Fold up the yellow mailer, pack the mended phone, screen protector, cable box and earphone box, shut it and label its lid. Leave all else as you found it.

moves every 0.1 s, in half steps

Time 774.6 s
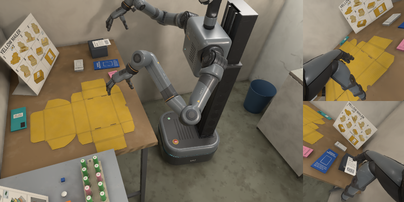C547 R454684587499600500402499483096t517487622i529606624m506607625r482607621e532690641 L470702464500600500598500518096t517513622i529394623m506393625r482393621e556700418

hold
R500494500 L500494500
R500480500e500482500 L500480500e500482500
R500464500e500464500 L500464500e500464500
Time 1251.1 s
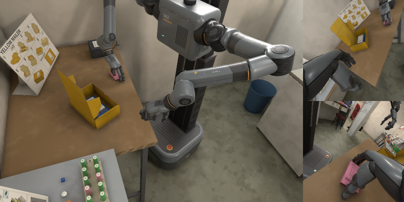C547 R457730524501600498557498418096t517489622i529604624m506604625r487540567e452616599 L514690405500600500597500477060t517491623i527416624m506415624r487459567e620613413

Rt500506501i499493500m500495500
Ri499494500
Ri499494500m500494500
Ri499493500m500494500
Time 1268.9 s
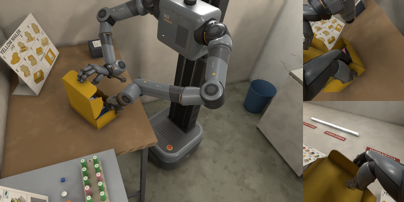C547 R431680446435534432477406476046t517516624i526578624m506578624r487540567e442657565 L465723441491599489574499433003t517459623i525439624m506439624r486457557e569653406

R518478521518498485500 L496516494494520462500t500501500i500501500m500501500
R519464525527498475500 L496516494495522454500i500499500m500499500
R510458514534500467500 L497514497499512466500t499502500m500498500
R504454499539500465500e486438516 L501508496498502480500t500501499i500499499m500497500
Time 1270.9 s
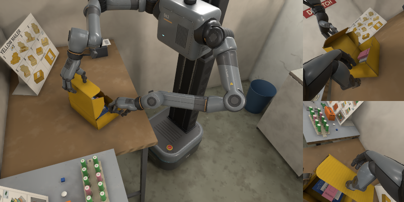C547 R426677439514598516436521427047t517516624i526579624m506579624r487540566e437624541 L469715433456590501589543487041t517482623i526423625m506425624r487460566e599672417

R524538529497500501500r500500501 L499512497506504496500
R527540532497500503500t500496500i500502500m500501500r500500501 L499510497506504496500
R528538535488500511500t500497500 L501510498504502495500i500503499
R530536536480500516500t500498500 L501510498502502494500i500504499
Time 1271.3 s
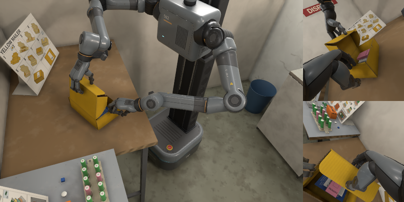C547 R431683445510599513435516426049t517514623i527579624m506579624r487540567e435627551 L469715433457590506589544486042t517482623i526423625m506425624r487460566e598669414

R529536533477500518500 L501510498502502494500
R522530522483500513500 L501510496504502495500i500505500
R509516510492500506500 Li499506500
R502510501
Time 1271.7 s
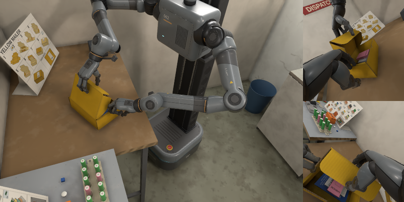C547 R436689451498600498434498425052t517512624i527580624m506580624r487540566e436631560 L469715433458590508589543486042t517482623i526423625m506425624r487460566e597666412

Rt500501500
Li499507500
R504514506494500506500t500504500i500499500
R516526516482502517500t500508500i500497500m500497500r500501498
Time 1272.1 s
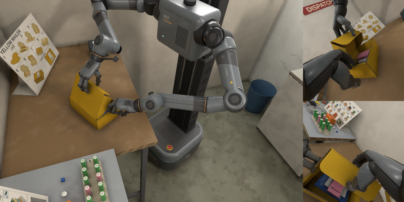C547 R437690452494600494434492425051t517512624i527580624m506580624r487540566e436632561 L469715433458590509589543486041t517482623i526424625m506425624r487460566e597666412

R521534524473502525500r500500497 Li499507499
R521538524468500527500i500497500m500497500r500500497
R520540522468500527500t501506500i500496500m500496500r500500497
R518542521468500525500r500500497e519552532
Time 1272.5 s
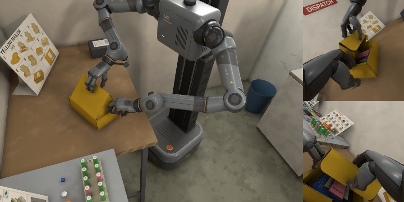C547 R441697456474593472439462431046t516516624i526578625m506578624r487541562e438643570 L469715433458590509589543486041t517482623i526424625m506425624r487460566e597666412

R515542518471500524500e519548525 Li499507498
R514542515473500523500t501503500i500498500m500498500r500501498e520548517
R513540513479500518500r500501499 Li499508498
R509536510487500513500i500499500m500499500r500501500 Li499508499
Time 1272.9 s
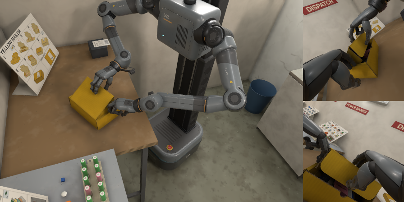C547 R444703459462582457446443439045t517516624i526578625m506578625r487541560e442652574 L468715433458590509589543486041t517482623i526424624m506425624r487460566e597666413

R506528506494500506500t500501500r500500502
hold
Ri500499500m500499500r500499502 Li499508499
Rt500503500i500498500m500498500 Li499509499
R499504497t500504499
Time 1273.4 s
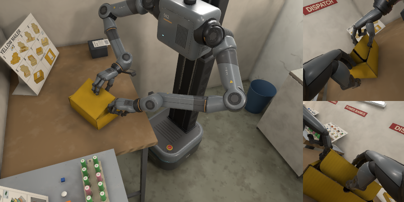C547 R445706460459580455447439440047t517515624i526578625m506578625r487541562e443655574 L469715433458590509589543486041t517482623i526424624m506425624r487460566e597666413

R499504497504500495500t500502500i500499500m500499500
R500502500513500487500t500499500i500501500m500501500
R501500503520500484500 L503512499i499509499
R503502503520500484500t500499500i500502500m500502500
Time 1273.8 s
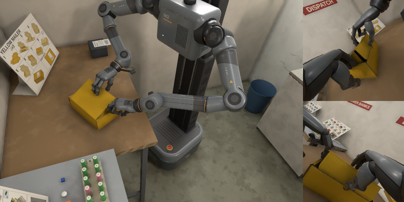C547 R445706460467587463442450435050t517513624i527580625m506580625r487541562e442652575 L468715433458590509589543486041t517482623i526425625m506425624r487460566e597666413

R505506504515500488500m500500499
R506510506509500492500t500499500m500500499
R506512506506500494500t500494500i500505500m500504500
R506514506t500493500i501507500m500506500r500500502
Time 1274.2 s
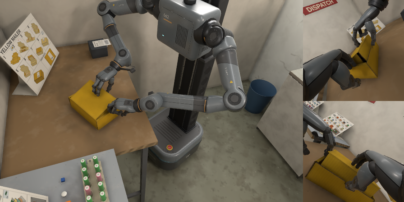C547 R447708462472591469440458432058t516510624i527585625m506585624r487541562e442651574 L468715433458590509589543486040t517482623i526425625m506425624r487460566e597666413

R506518506503500497500i501506500r500500503
R504524506503500497500m500503500r500500503e499502497
R503526503503500497500t500500499m500500501r500500502
R501522503i500499500m500499501
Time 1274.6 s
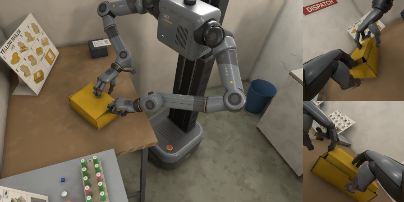C547 R448712463473592470439460432066t516507624i527589625m506590625r487540566e442652574 L468715433458590509589543486040t517482623i526425625m506425624r487460566e597666412

R500520500503500497500t500499500i500501500m500499500r500500501
R498518499506500496500t500506500i500496500m500495499r500500499
R498516499506500496500t501508500i500495500m500494499r500500497
R500514500504500495500t501509500i500495500m500494500
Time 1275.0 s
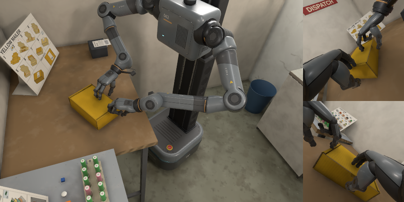C547 R448716463475593473438463430057t517513623i527586625m506587624r487541564e442653574 L468715433458590509589543486040t517482623i526425625m506425624r487460566e597666412

R500510500503500497500t501508500i500494500m500492500r500500497
R500508500t500494500i500499500m500498501r500500503
Rm500497501
hold
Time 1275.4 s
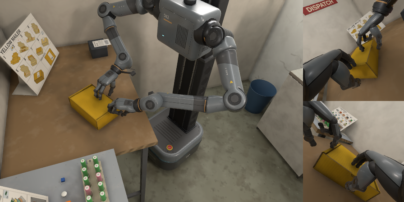C547 R448716464475593473438464430060t517510624i527585625m506587624r487540566e442653573 L468715433458590509589543486040t517482623i526425625m506425624r487460566e597666412

hold
Ri500501500m500496501
hold
R498502499t500506500i499495500m500494500 L511494493t500502500i499506498m500498500
R497492501t500512500i499489500m500489500 L527462484
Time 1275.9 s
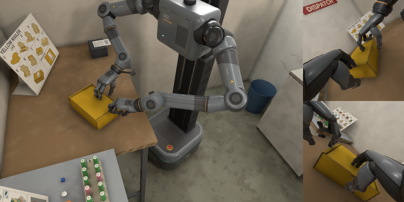C547 R448715464476593473438464430056t517511624i527582625m506586625r487541567e442653574 L470713432459591508590542486039t517483623i526430623m506424624r487460566e598665412

R497482501t500512500i499488500m500488500 L543440472497500495500i500499500
R499474502t500510500i499488500m500488500 L560446466497500490500i501493501
R497470503t500509500i499494500m500489500 L570464461497500484500i501493501
R494472504t500502500i500495500m500495500 L575482460498500480500
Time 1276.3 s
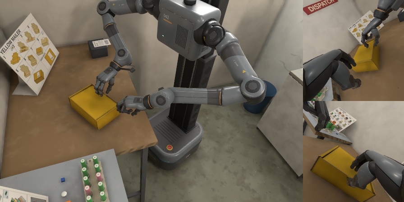C547 R447710464476594474438465430029t517524624i526570625m506570625r487541567e442650575 L484703424466594506593534485044t517484623i526424624m506423624r487460566e607646407

R490476503t500502500m500495500 L576490456497498478500
R489476501i500497499m500498499e494476504 L577492454496498475500i500499500
R487476500t500507499i500496499m500496499r500500498 L579492455496498475500
R485478501t500501500i500499500m500499500r500499500 L579492455496498475500
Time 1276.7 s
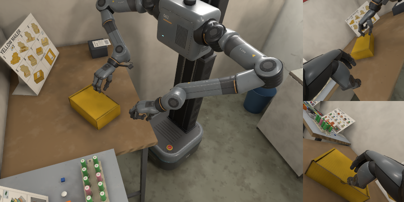C547 R445705464476594474438465430022t517527623i525565624m506566624r487541566e441645576 L501702414483598503597517486044t517484623i526423624m506423624r487460566e614624408

R483480501t500505499i500498500m500498500r500500499 L578492457498498476500
R483482501t500499500i500502500m500501500r500500501 L578492457498500476500
R480482502m500501500 L578494457496500475500
R481482500 L578494457496500475500
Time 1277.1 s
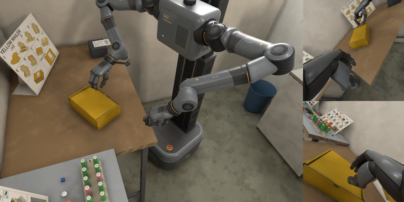C547 R441701465476594474438465430023t517527623i525567624m506567624r487540566e440642578 L519700405500600500599500486044t517484623i526423624m506423624r487460566e621613414

R485486501 L560494467498500480500
R493494502 L529496484499500489500
hold
hold
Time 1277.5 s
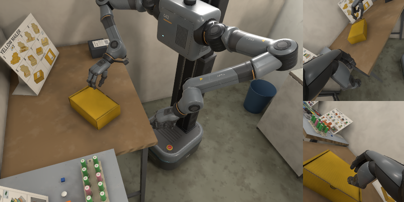C547 R439699465476594474438465430023t517527623i525567624m506567624r487540566e440640579 L525699402506600499599493487044t517484623i526423624m506423624r487460566e623610417

hold
hold
hold
R504498501
hold
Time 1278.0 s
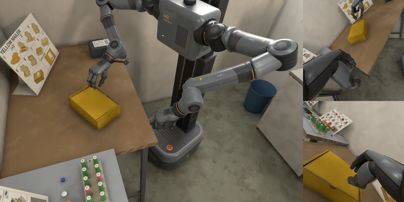C547 R440699465476594474438465430023t517527623i525567624m506567624r487540566e440640579 L525699402507600499599493487044t517484623i526423624m506423624r487460566e623610416

R501500503
hold
hold
hold
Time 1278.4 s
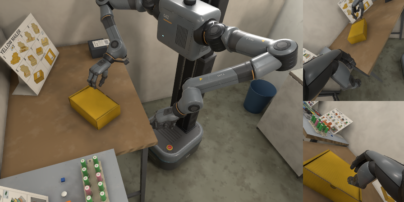C547 R440699465476594474438465430023t517527623i525567624m506567624r487540566e441640579 L525699402507600499599493487044t517484623i526423624m506423624r487460566e623610416

Re504514506
Re514542515
Re523562520
R500500500e526566522
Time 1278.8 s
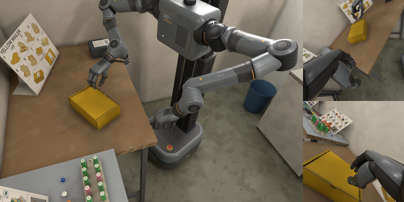C547 R440699465477594474438465430023t517527623i525567624m506567624r487540566e443648582 L525699402507600499599493487044t517484623i526423624m506423624r487460566e623610416

R500500500500500500500e530566517
Re535570514 L502500501
Re540574512
Re548576508
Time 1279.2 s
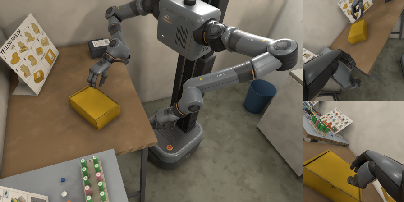C547 R440699465477594474438466430023t517527623i525567624m506567624r487540566e451663585 L525699402507600499599493487044t517484623i526423624m506423624r487460566e623610416

Re554578503
Re560578497
Re566576491
R501498498e573574485
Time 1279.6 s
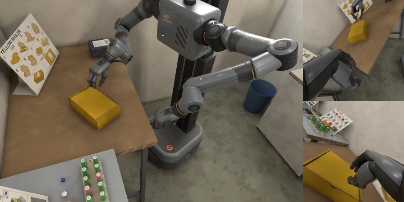C547 R440699465477594474438466430023t517527623i525567624m506567624r487540566e464679584 L525699402507600499599493486044t517484623i526423624m506423624r487460566e623609416

Re577570480
R500500500e581566473
Re585560468
Re587552462
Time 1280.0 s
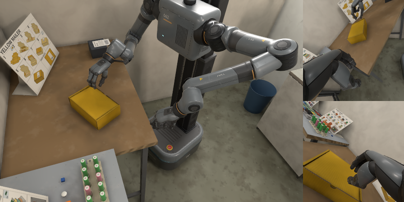C547 R440699465477594474438466430023t517527623i525567624m506567624r487540566e481694578 L525699402507600499599493487044t517484623i526423624m506423624r487460566e623609416

R500500500e560532472
hold
hold
hold
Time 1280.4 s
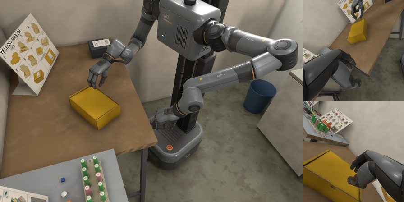C547 R440699465477594474438465430023t517527623i525567624m506567624r487540566e489698575 L525699402507600499599493487044t517484623i526423624m506423624r487460566e623609416

B495500494
L500500500 B483500479
R501498504 L501498503 B468501460
L503494510 B457502446
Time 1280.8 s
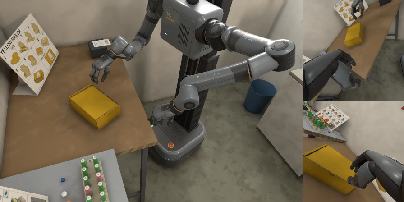C547 R442700480475594477432466435023t517527623i525567624m506567624r487540566e497698583 L522700410507600499597493479044t517484623i526423624m506423624r487460566e622610418

B454502444
B459502451
R499500496 B470501465
B486500485
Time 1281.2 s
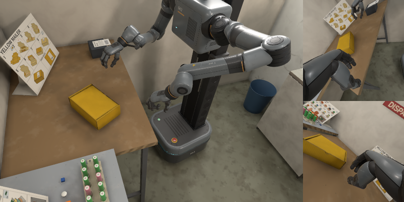C547 R450699508471594479424465445023t517527623i525567624m506567624r487540566e519697604 L520698428506600497594493466044t517484623i526423624m506423624r487460566e618610420

R495504490 L496506492
hold
hold
hold
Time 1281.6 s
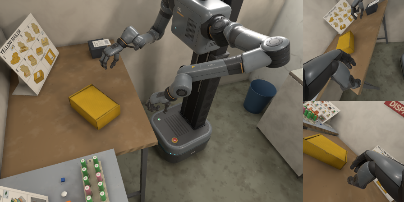C547 R449699506472594480425466444023t517527623i525567624m506567624r487540566e520698603 L519699427507600498594493466044t517484623i526423624m506423624r487460566e619610421

hold
hold
R498502499
hold
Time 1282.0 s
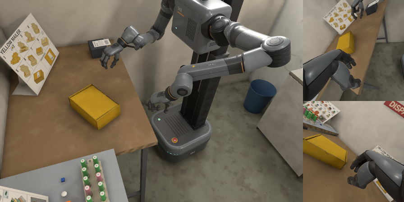C547 R449699506472594480425465444023t517527623i525567624m506567624r487540566e520698603 L520699427506600498594493466044t517484623i526423624m506423624r487460566e619609421

hold
R501500540
R501504578499500502500
R504506594495504509500
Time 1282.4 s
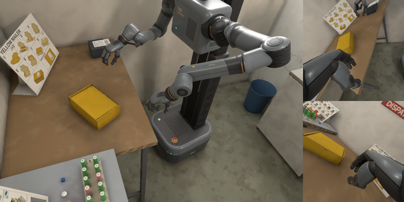C547 R449700517471593479425464445023t517527623i525567624m506567624r487540566e524696611 L520699427506600498594493466044t517484623i526423624m506423624r487460566e619609421

R506506595490508516500
R506506593488508521500
R505508592488508521500
R505508592488508521500
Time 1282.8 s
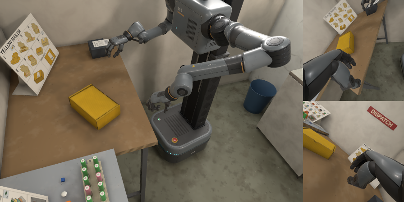C547 R450701537456586473428449453024t517527623i525567624m506567624r487540567e546690625 L520699427506600498594493466044t517484623i526423624m506423624r487460566e619609421

R504508594488510521500
R502508594488510523500
R503510592486510523500
R505510592487510521500
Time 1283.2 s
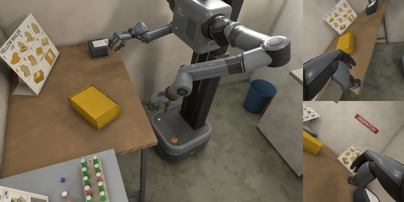C547 R451702555442576469435435462024t517527623i525567624m506567624r487540567e569683625 L520699427506600498594493466044t517484623i526423624m506423624r487460566e619609421

R504510594488508521500
R502512594488508521500
R502512594488510521500
R503510592488510521500
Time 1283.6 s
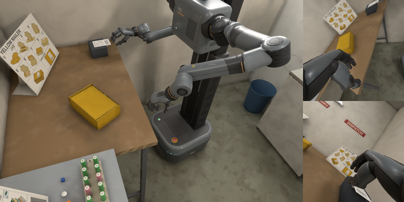C547 R451703575429563467444422471024t517527623i525567624m506567624r487540567e582680617 L520699427506600498594493466044t517484623i526423624m506423624r487460566e619609421

R503510592488510521500
R499514590490508518500
R491522583492506512500
R474542552
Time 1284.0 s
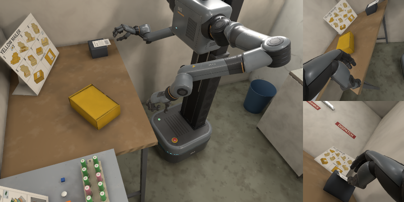C547 R450706594420550467454414481024t517527623i525567624m506567624r487540567e583681614 L520699427506600498594493466044t517484623i526423624m506423624r487460566e619609421

R460556518
R470538500
hold
hold
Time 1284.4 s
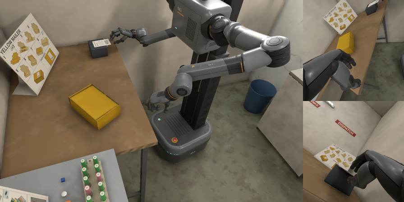C547 R445714597420550467454413481024t517527623i525567624m506567624r487540567e577685615 L519699427506600498594493466044t517484623i526423624m506423624r487460566e619609421

R502500501
R498502499
R485502495
R472500488
